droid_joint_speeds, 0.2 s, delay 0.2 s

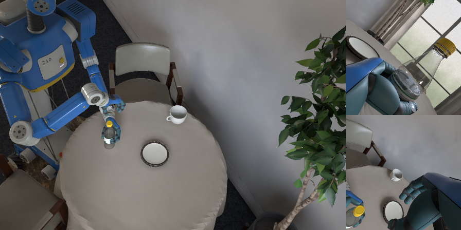R joints 59 40 -37 108 79 -81 -3, 520 -8 1101, 0 0 -100, 34 94 0, 46, tips 15 16 125, 21 77 125, 4 77 125. L joints -6 16 -32 87 -21 18 119, 476 1 816, 26 -97 -3, -97 -26 0, 35, tips 16 -21 123, 20 -71 125, 4 -71 125. Torso joints 656. Base. Camera 1209 -778 2402, -27 56 -78, 81 58 13

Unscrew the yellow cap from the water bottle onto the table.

[0.00, 0.00, 0.00, 0.00, 0.00, 0.00, 0.00, 0.52, 0.000, 0.000, 0.000, 0.000, 0.000, 0.000, 0.000, 0.000, 0.000, 0.00, 0.00, 0.00, 0.01, 0.00, 0.00, 0.00, 0.46, 0.000, 0.028, 0.001, 0.000, -0.033, 0.001, -0.002, -0.027, 0.001, 0.000, 0.000, 0.000, 0.00]
